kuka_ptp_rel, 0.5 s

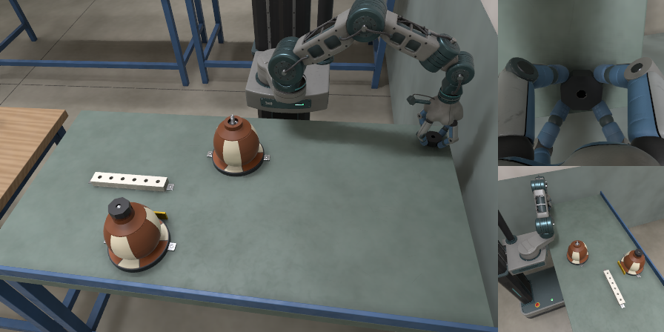R joints -22 -59 46 76 -1 58 -44, 284 532 876, -1 0 -100, -59 81 0, 50, tips 0 -34 157, 35 0 157, 0 35 158, -34 0 157. Torso joints 592. Base. Camera 1253 164 1785, -65 -17 -74, -16 98 -9

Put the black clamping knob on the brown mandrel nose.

PTP_REL {A1 6.58, A2 -5.70, A3 -11.31, A4 8.64, A5 0.08, A6 2.33, A7 -3.26}
GRIP(35.2)
